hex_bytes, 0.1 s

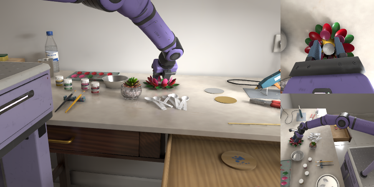R 90 285 1114, -16 77 62, 97 0 25, 41. Camera 435, 0 31 95, 100 0 0

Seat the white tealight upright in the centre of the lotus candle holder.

8317FD7BB800800800916
